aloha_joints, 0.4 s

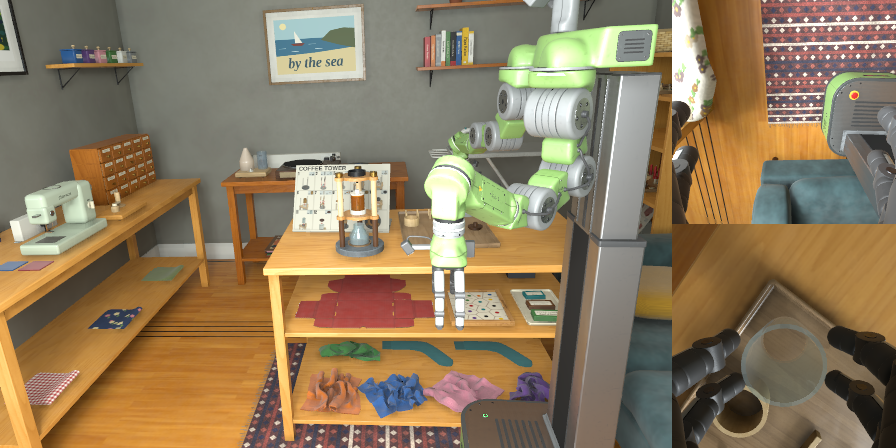R joints 78 45 26 12 140 91 -55, 147 -820 98, -18 -16 -97, -67 74 0, 61, tips 18 -38 147, 18 39 147, -18 39 147, -18 -38 147. L joints 48 -25 87 55 73 -162 115, 325 475 219, 1 0 -100, 0 -100 0, 126, tips 18 74 147, 18 -74 147, -18 -74 147, -18 74 147. Torso joints 746. Base. Camera 394 1386 685, 15 -94 -31, -99 -14 -5
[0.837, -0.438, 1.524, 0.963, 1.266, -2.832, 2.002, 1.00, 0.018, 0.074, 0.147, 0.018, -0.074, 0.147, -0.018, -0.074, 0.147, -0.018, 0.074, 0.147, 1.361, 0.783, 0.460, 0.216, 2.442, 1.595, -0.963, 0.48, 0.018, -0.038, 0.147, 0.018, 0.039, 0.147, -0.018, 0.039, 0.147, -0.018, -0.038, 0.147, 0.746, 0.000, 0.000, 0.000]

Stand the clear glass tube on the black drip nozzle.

[0.837, -0.437, 1.524, 0.963, 1.266, -2.832, 2.002, 1.00, 0.018, 0.074, 0.147, 0.018, -0.074, 0.147, -0.018, -0.074, 0.147, -0.018, 0.074, 0.147, 1.361, 0.783, 0.459, 0.216, 2.442, 1.595, -0.963, 0.23, 0.018, -0.019, 0.144, 0.018, 0.018, 0.144, -0.018, 0.018, 0.144, -0.018, -0.018, 0.144, 0.746, 0.000, 0.000, 0.000]
